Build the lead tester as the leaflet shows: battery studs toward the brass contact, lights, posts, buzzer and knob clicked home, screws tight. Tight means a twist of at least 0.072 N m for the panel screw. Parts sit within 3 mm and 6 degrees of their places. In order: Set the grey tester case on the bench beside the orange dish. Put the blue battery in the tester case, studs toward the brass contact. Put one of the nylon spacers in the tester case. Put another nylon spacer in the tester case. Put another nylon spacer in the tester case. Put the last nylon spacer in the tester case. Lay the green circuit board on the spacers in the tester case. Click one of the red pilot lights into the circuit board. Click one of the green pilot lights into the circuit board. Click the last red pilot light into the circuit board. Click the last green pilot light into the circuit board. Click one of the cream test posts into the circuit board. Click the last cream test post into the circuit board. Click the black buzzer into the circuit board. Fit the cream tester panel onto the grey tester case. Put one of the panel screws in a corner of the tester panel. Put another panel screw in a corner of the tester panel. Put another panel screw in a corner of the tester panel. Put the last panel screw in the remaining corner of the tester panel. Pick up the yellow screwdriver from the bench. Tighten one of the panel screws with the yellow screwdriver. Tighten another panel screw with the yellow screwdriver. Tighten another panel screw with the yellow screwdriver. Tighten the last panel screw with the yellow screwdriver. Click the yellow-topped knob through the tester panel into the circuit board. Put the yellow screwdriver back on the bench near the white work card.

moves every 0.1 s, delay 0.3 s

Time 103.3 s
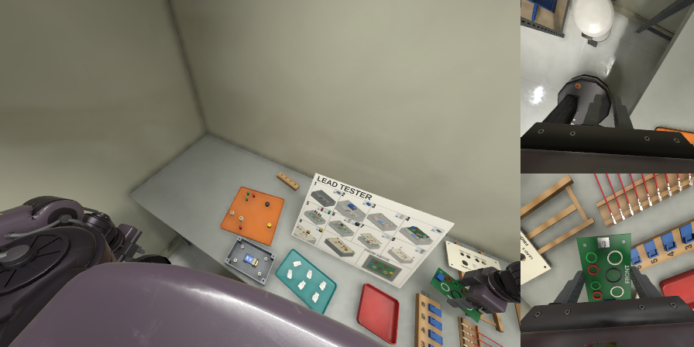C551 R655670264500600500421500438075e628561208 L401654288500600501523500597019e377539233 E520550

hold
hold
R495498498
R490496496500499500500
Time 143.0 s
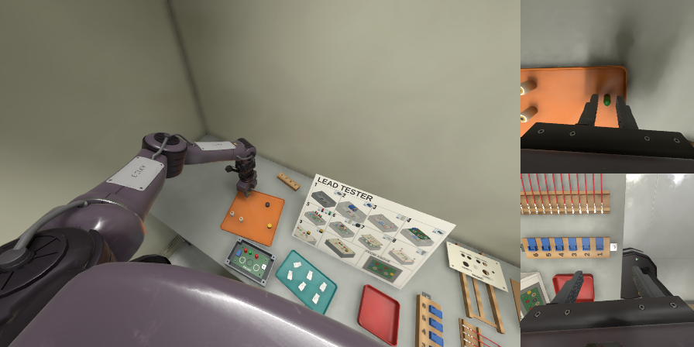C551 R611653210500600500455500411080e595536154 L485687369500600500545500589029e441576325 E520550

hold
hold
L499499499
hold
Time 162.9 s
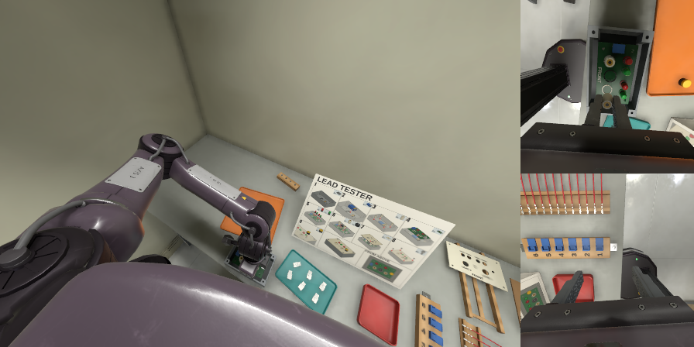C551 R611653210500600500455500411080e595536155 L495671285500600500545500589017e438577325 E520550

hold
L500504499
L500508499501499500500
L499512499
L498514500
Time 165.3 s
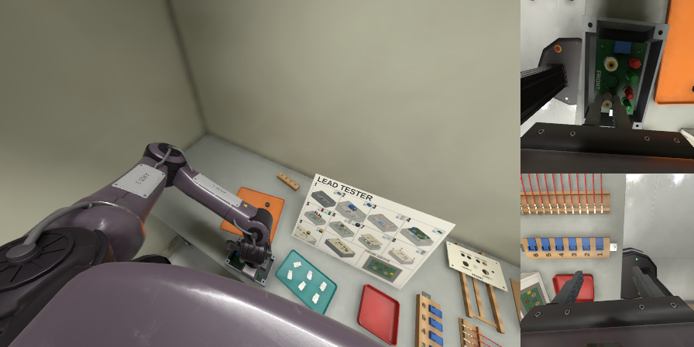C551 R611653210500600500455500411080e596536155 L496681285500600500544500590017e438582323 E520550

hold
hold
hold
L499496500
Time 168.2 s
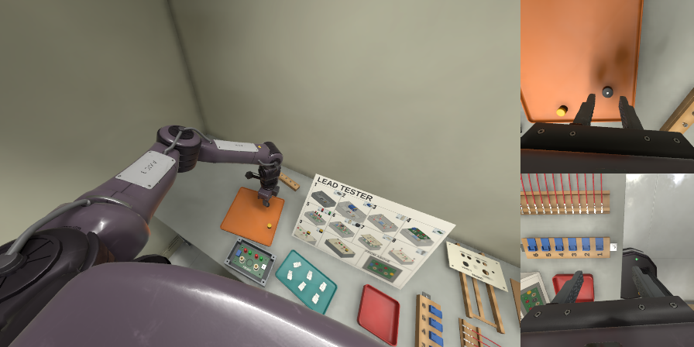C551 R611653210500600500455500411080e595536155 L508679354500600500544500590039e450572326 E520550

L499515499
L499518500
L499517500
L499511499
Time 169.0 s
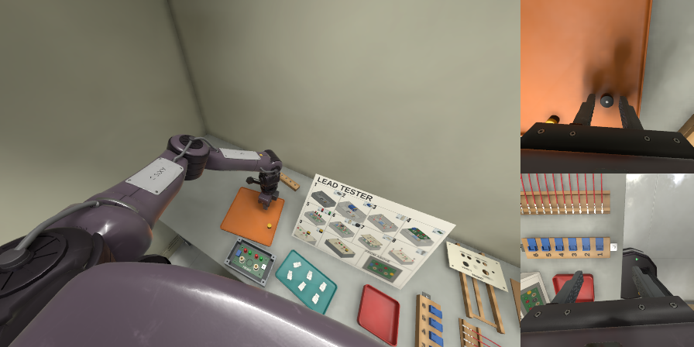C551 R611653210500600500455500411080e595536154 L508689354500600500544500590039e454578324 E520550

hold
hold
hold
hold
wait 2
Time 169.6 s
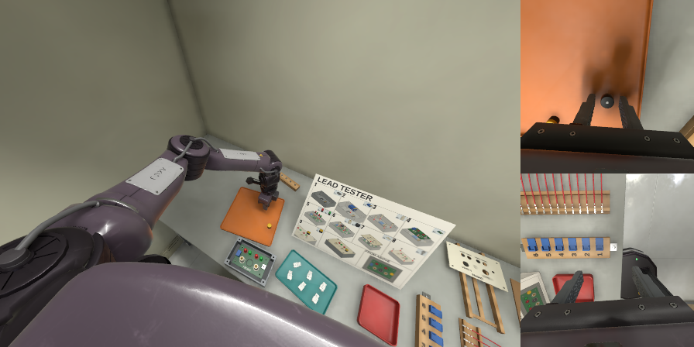C551 R611653210500600500455500411080e595536155 L508689354500600500544500590037e454578324 E520550

hold
L499495500501500500491
L499489500
L499480499
L498472497499500500500
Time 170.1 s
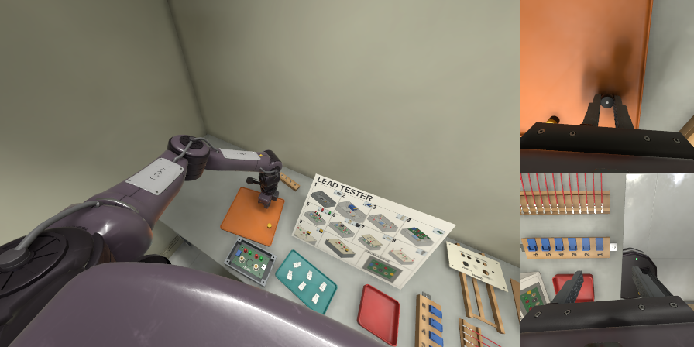C551 R611653210500600500455500411080e595536155 L508689354500600500544500590020e453577324 E520550

L497465492
L494464483e482480505
L489477468e477488502
L486492455e476497499
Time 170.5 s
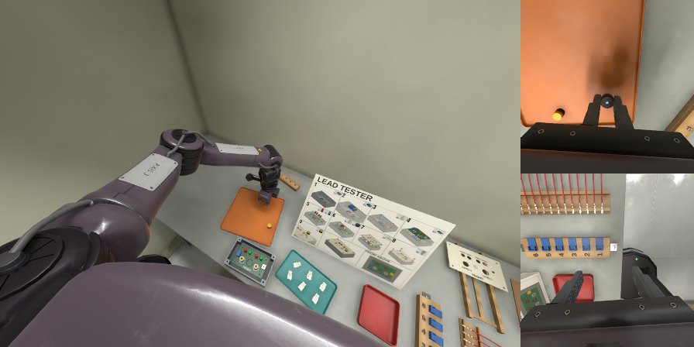C551 R611653210500600500455500411080e595536154 L508680354500600501544499590020e450574326 E520550

L485500450e478502497
L485500451e481502497
L485500451
L485501450
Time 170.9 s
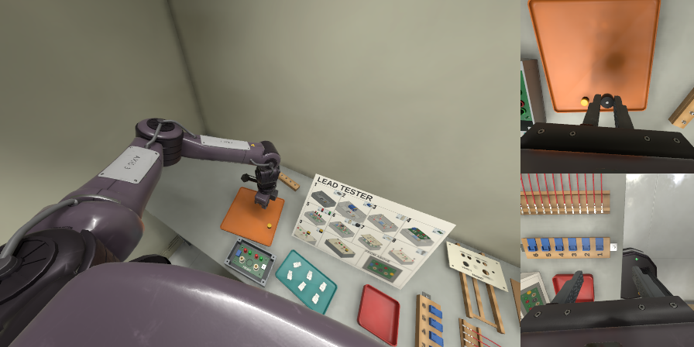C551 R611653210500600500455500411080e595536154 L505670341500600501544500590020e440568327 E520550

L484501450
L484500451
L485500451
L486500454e499506498
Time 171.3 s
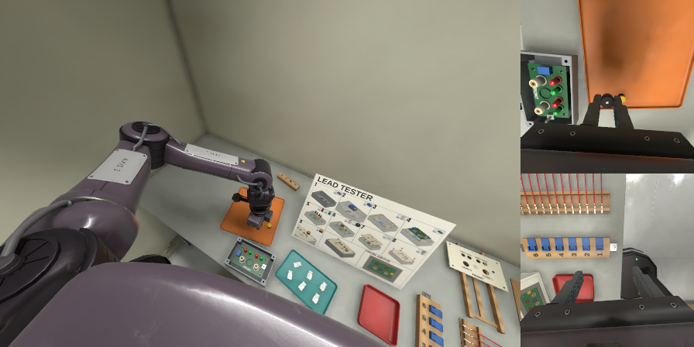C551 R611653210500600500455500411080e595536155 L498670319500600500544500590020e432570325 E520550

L488502461
L491504470
L494507482
L497508493
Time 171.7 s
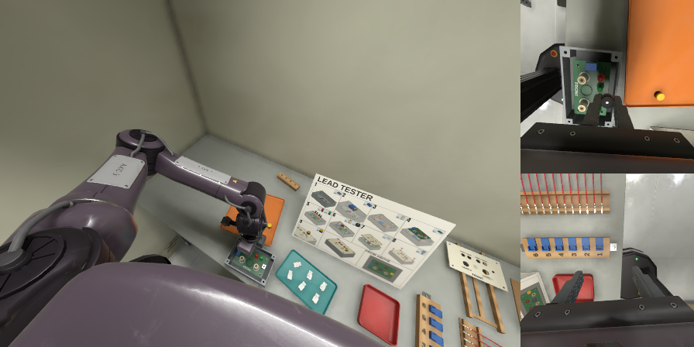C551 R611653210500600500455500411080e596536155 L491671296500600500544500590020e429574324 E520550

L498506498
hold
hold
hold
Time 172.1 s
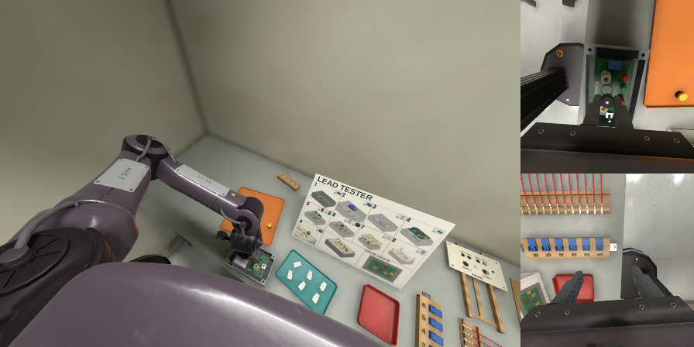C551 R611653210500600500455500411080e596536155 L490674289500600500544500590020e430577323 E520550

L499503500
L499508500
L499512500
L499514499
L499512499
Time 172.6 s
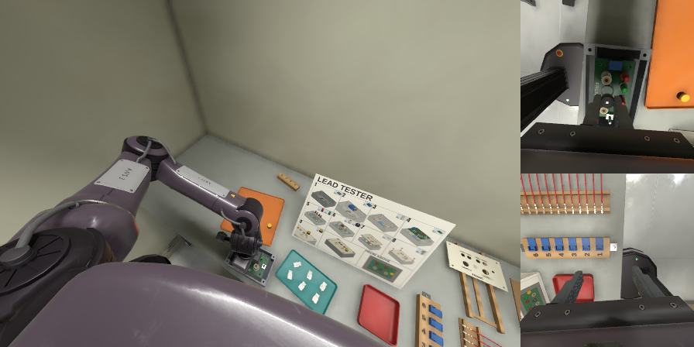C551 R611653210500600500455500411080e596536155 L489675289500600500544500590020e429577323 E520550

L499509500
L499507500
L499506499
hold
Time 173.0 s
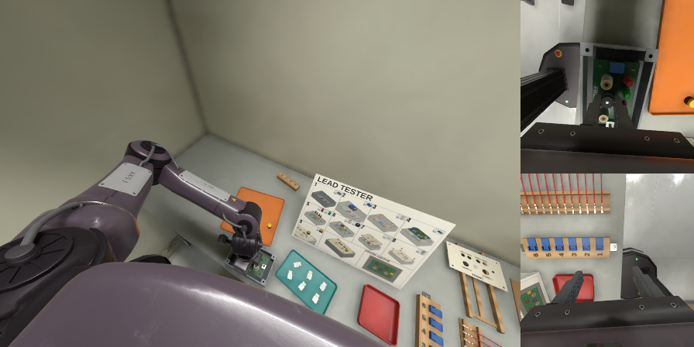C551 R611653210500600500455500411080e596536155 L490680289500600500544500590020e430580322 E520550

hold
L499501500
hold
L499500500
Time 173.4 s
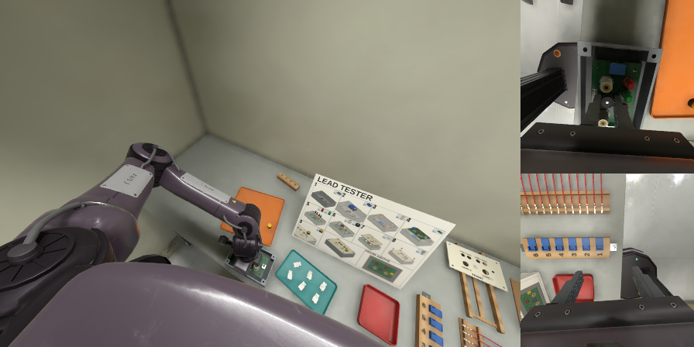C551 R611653210500600500455500411080e596536155 L490683289500600500544500590020e430581321 E520550

hold
hold
hold
L499500499500500500514
L499500499500500500506
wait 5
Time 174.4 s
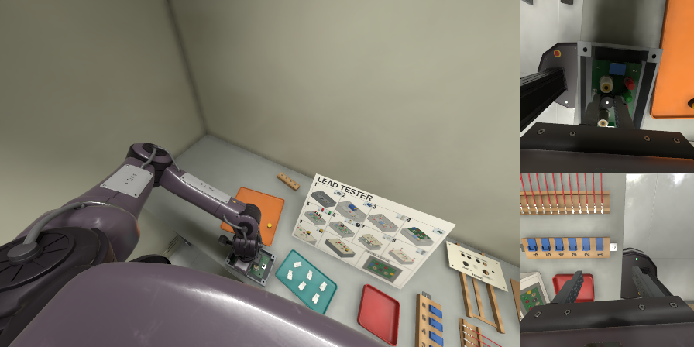C551 R611653210500600500455500411080e596536155 L490683289500600500544500590030e430581321 E520550

hold
L499497500
L499493500
L498486500
L499480500
L499478499
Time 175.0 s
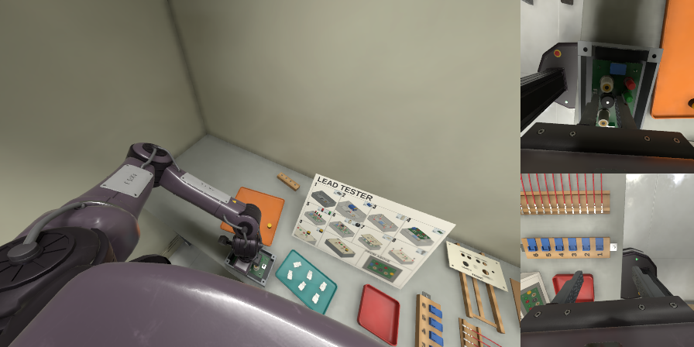C551 R611653210500600500455500411080e596536155 L490682289500600500544500590026e430581321 E520550

L499479499
L499484499
L499490500
hold
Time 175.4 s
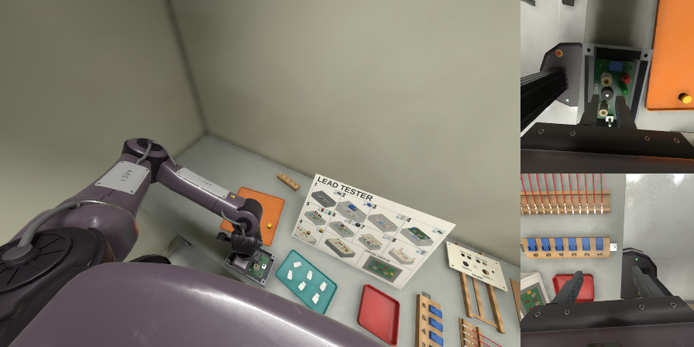C551 R611653210500600500455500411080e596536155 L489674289500600500544500590026e429578322 E520550

hold
hold
L499499499
hold
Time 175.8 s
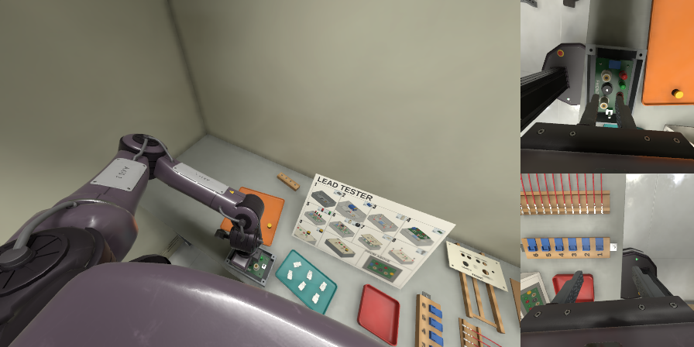C551 R611653210500600500455500411080e596536155 L489670289500600500544500590026e429576323 E520550

B496495498
B489487495
B481479491
L501498495501500500500 B474471488
B467464485
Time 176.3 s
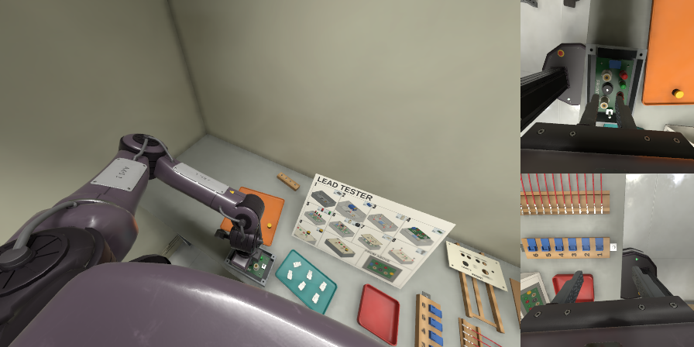C551 R611653210500600500455500411080e596536154 L490670289500600500544500590026e429576322 E520550

B462459483
B459456482
B458454481
B458454481
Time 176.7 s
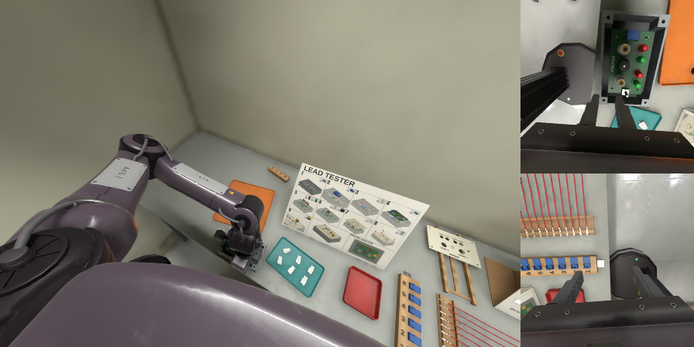C551 R611653209501600500455500411080e596536153 L490669288500600500544500590026e429576322 E520550

B459455481
B461458482
B465462484
B471468487
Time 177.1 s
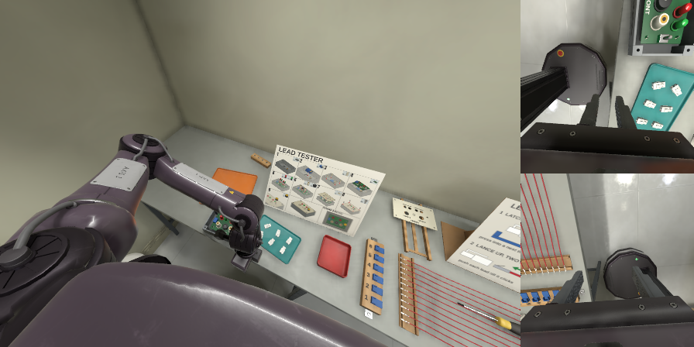C551 R611653210500600500455500411080e595536155 L489669289500600500544500590026e428576323 E520550

B477475490
L498501502 B484483493
B493491496
B500496498
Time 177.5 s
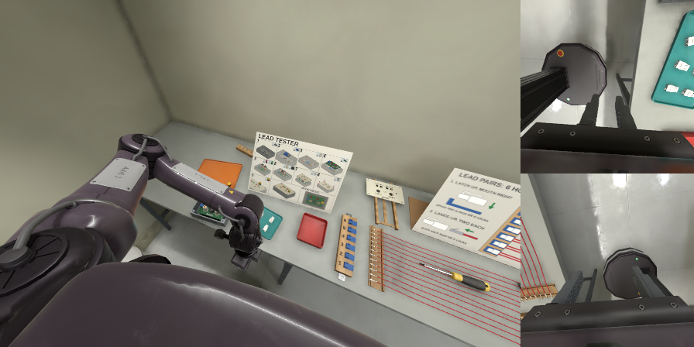C551 R611654211500600500455500411080e595536156 L489669290500600501544500590026e427576324 E520550

B504493498
B508486497
B512478494
B516470492
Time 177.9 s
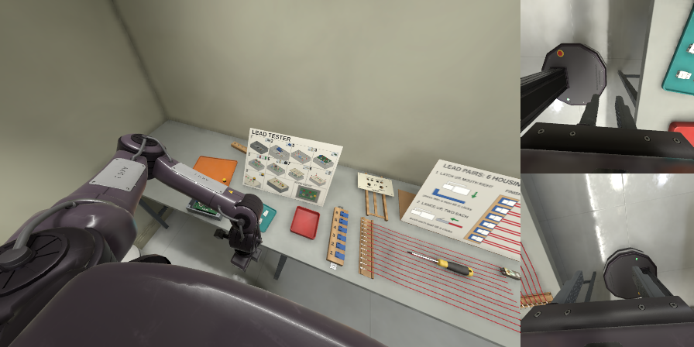C551 R611653211501600500455500411080e597536156 L489670290500600500544500590026e429576324 E520550

B519463490
B521458489
B524454488
B527450487
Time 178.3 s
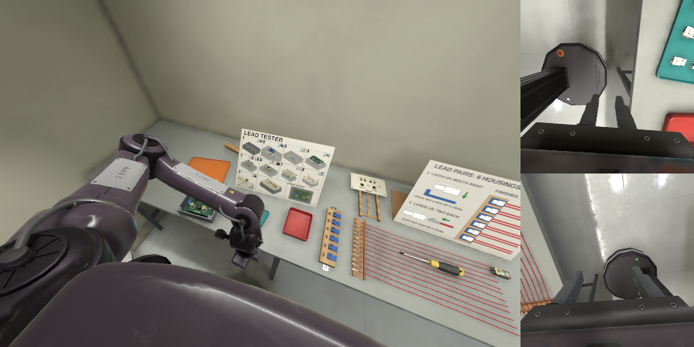C551 R612653210501600500455500411080e597536155 L490670289500600500544500590026e430576323 E520550

B528446485
B529443484
B530442484
B531441484
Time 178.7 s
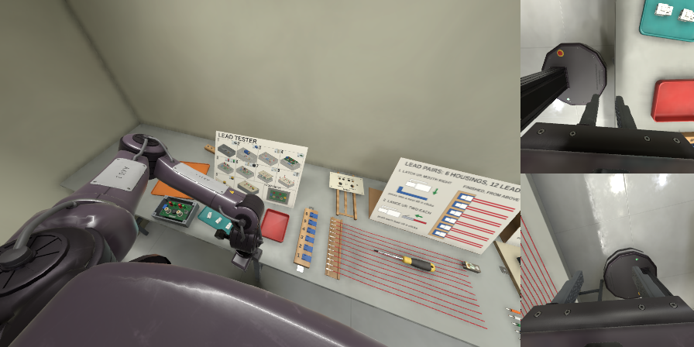C551 R612653210500600500455500411080e596536155 L490670289500600500544500590026e429576323 E520550

B531441485
B531442485
B529444485
B527446485
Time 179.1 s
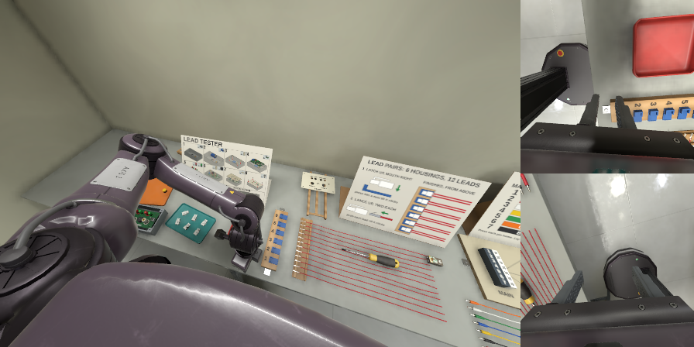C551 R611653210500600500455500411080e595536155 L489670289500600500544500590026e429576323 E520550

B526450487
B524455488
B521461489
B517467491
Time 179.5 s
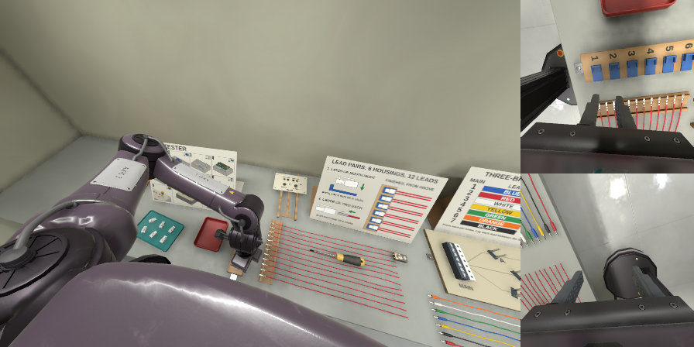C551 R611653210500600500455500411080e595536154 L489670289500600500544500590026e428576322 E520550

B514473493
B511480495
B507487496
B503494498
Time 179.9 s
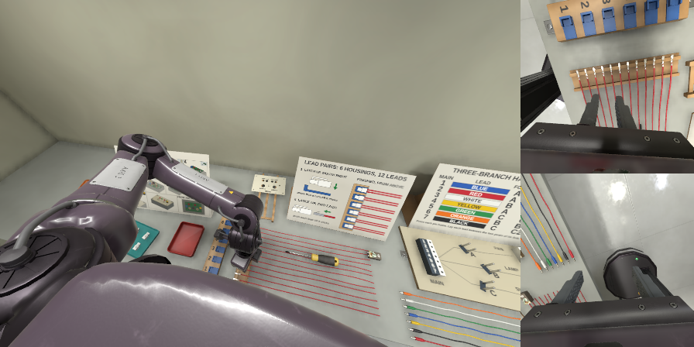C551 R610653210500600500455500411080e595536154 L489670289500600500544500590026e429575323 E520550

hold
hold
R498500504501500499460 L499500504501499500474
R500502510502499499460 L502500511502499499500
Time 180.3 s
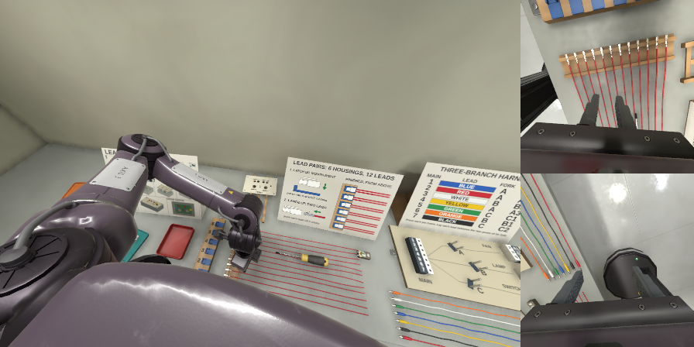C551 R610653210500600500455500411080e594536155 L488670289500600500544500590026e427576323 E520550

R500505520504499498460 L504500521503498499500
R497506529507498497500 L503501530505496499500
R495507539509497496500 L503501540507495498500
R493508546511497495460e519517513 L503501548509494497500
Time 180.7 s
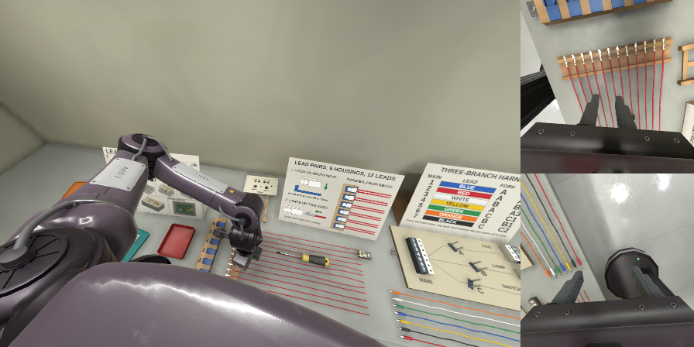C551 R611654213501600501455502411080e597537156 L490670292500600502543498590026e428575323 E520550

R492508550512497495460e521518516 L504501552509493496500
R490508550511497495460e523519520 L505501553509493497500
R484506548508496496500 L505501553510494497500
R478504546505496498500 L505501553510494497500e499497501
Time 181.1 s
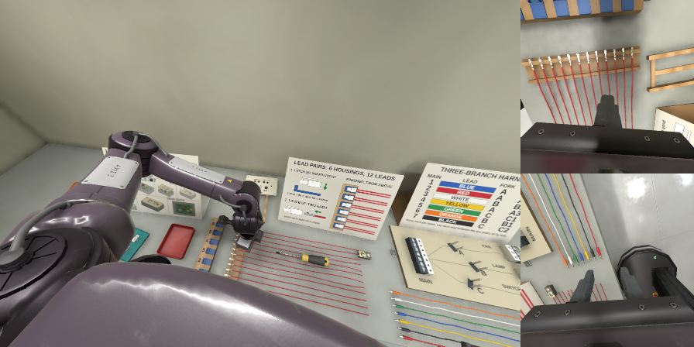C551 R609658232508598517460518410040e606544162 L492670312503599513535486593000e424572322 E520550

R472501542503496500500 L504501553509493497500e503496502
R468499540501496500500 L504500553509493497500e505496503
R466499538500496500500 L504501552510494497500
R466499538500496500500 L505502551510494497500
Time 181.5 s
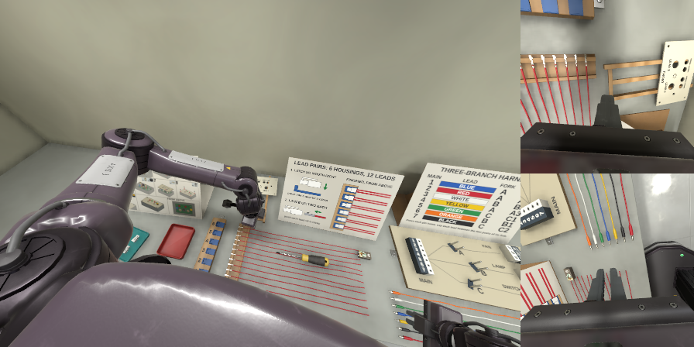C551 R603661251511596527465529411002e616551172 L494671333505596526526474593000e423571322 E520550

R466500538500496500500 L505503548509495497500
R467499538500496500500 L505504545509497497500
R466499538500496500500 L504506543509499498500e513503503
R466499538500496500500 L504506542509500498500e516504503
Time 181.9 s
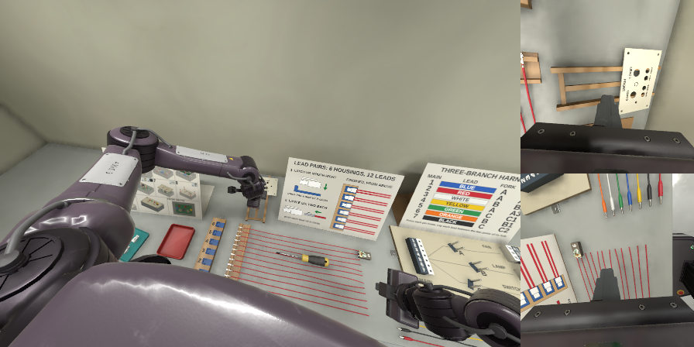C551 R589661269509596528471529409000e626558197 L497672356506592540515460590000e426571323 E520550

R464501535500496500500 L505506542509500498500e518507502
R461502532500496500500 L505508540509500499500e519508501
R457505526500496500500e476511558 L505507536509501499500e520509500
R455508520500496500500e472512552 L504505530507501499500e519509500
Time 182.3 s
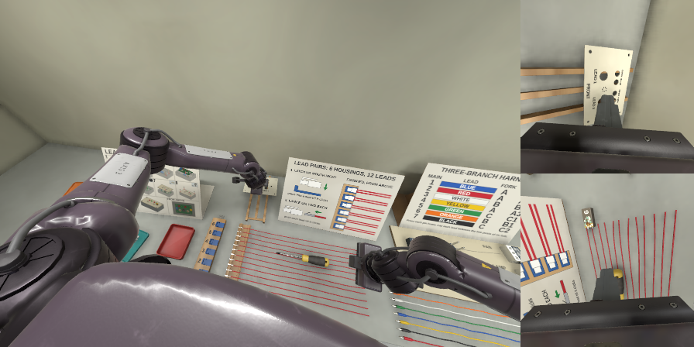C551 R575661286507596529477530407000e627564226 L499674376507585552511448585000e432572324 E520550

R454509515500497500500 L503503520505500499500
R455510511501497500500 L502501511503500499500
R461509507501497500500 L501500504
R469507506500498500500
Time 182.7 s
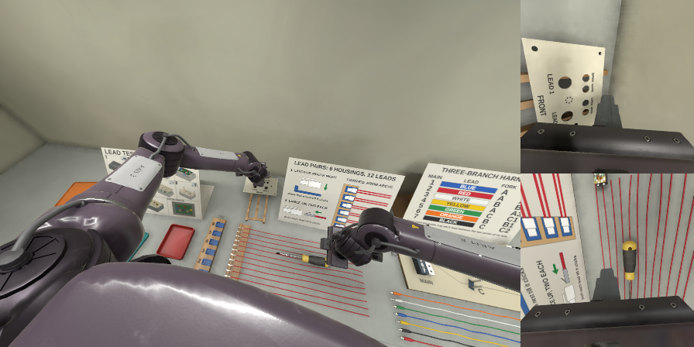C551 R556663298505596529482529406000e617569251 L501678393508578562511438578000e440576324 E520550

R479505504
R487503502500499500500
hold
R499499499
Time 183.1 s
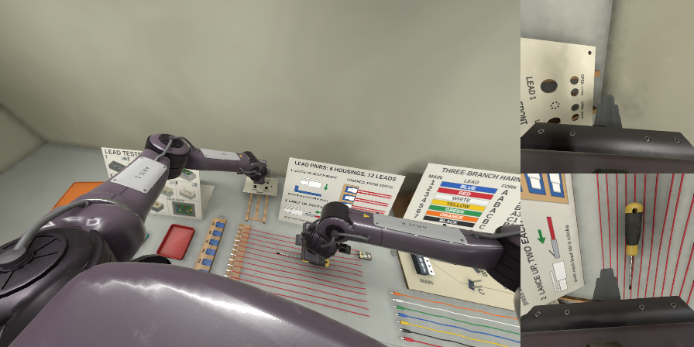C551 R539667303504596529486529405000e604576264 L502678397509577564510436576000e442577324 E520550

hold
hold
hold
hold
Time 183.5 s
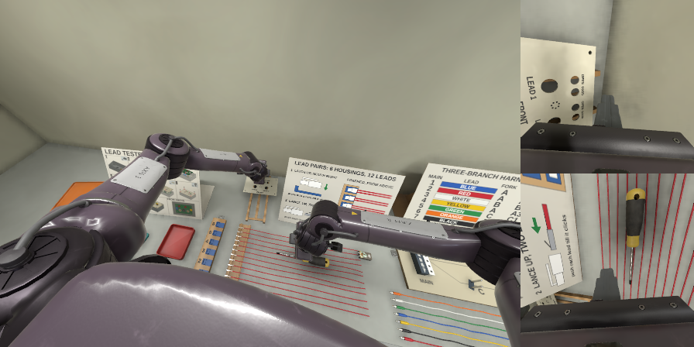C551 R536668304504596529487529405000e601577267 L502679397509577564510436576000e442577324 E520550

R501500498
R502500498 L501499498
R502499498
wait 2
L501502501
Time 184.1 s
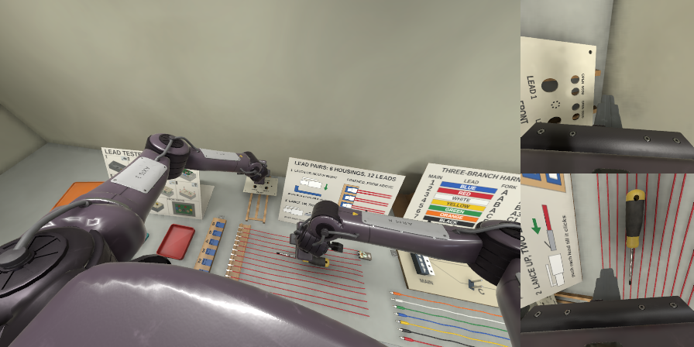C551 R536668303504596529487529405000e602577266 L503679396509577564510436576000e442577324 E520550

L502505503
L502508504501500500500
L501511505
L501512503
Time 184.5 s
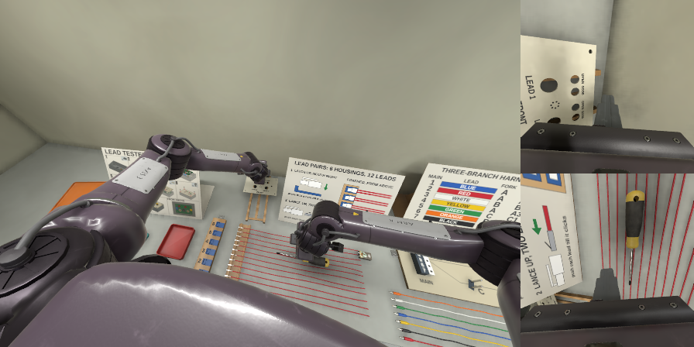C551 R536668303504596529487529405000e602577266 L503680397509577564510436576000e443577324 E520550

L500510500
L500507494500501500500
L499503491
L498500488
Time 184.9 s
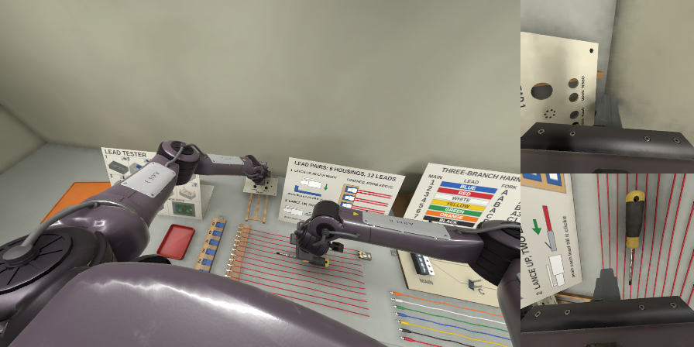C551 R536668303504596529487529405000e602577266 L503685399509576564510435576000e447581322 E520550

L498500487500501500500
L499500489
L499500491
L499500494
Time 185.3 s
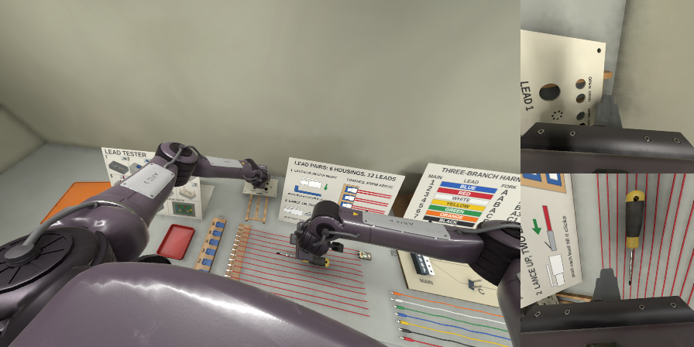C551 R536668303504596529487529405000e602577266 L503686395510576564511435575000e445582322 E520550

hold
hold
L499500494499501501500
L498500489
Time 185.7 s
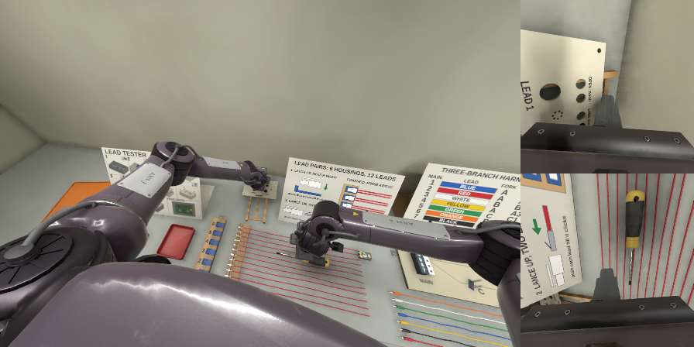C551 R536668303504596529487529405000e602577266 L503686393510576564511435575000e443582322 E520550

L497501483498502501500e497496501
L497501477496503501500
L496501473494503501500
L495501472493502502500
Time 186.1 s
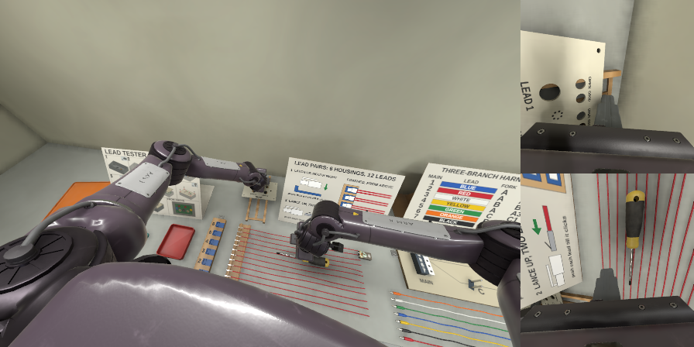C551 R536668303504596529487529405000e602577266 L502686390510577563513436576000e442581322 E520550

L496501472492502502500
L496501472491502502500
L495501471490502502500e496496501
L495501471491503502500
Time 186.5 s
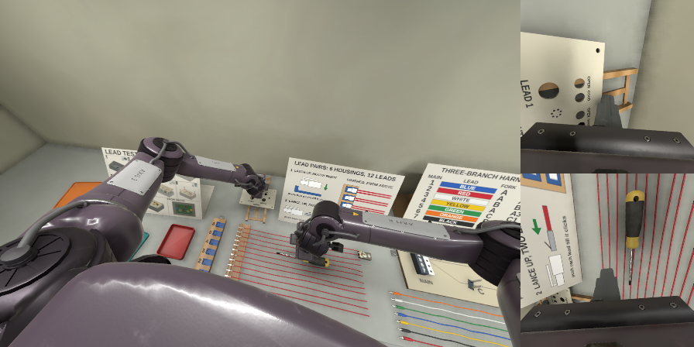C551 R536669303504596529487529405000e602577266 L501687379511582556517443580000e437579323 E520550

L495501474492503502500
L495500477493502502500
L497500482495501502500
R500500499 L498499488497501501500
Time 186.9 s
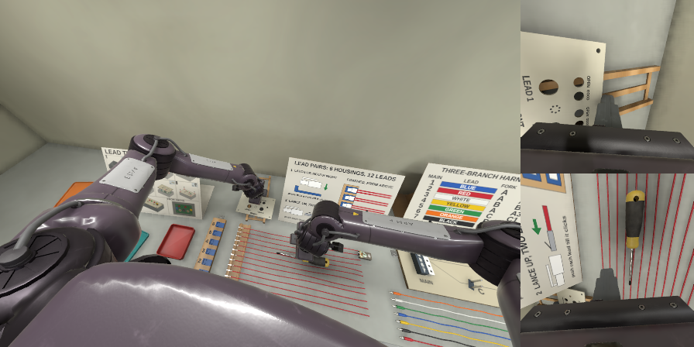C551 R536668303504596529487529405000e602577266 L499687367511589544522455586000e433577323 E520550

R498501503 L499496494
R495502507500501500500 L499491499
R491503515500502500500e487500511 L496485500499500500500
R487505524500502500500 L490481498
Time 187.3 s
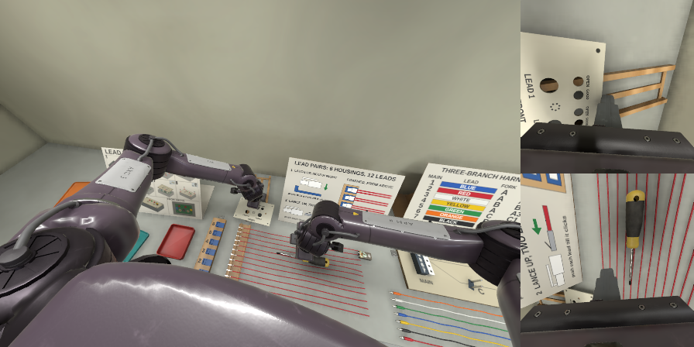C551 R536669304504596529487529405000e602577266 L497687360510592538524461589000e431576322 E520550

R482507532501503500500 L477484493498499501500
R478509537501504500500 L465491488497499501500e474488494
R477508540500504500500 L459494485496500501500
R478508539500504500500 L458494484496500501500
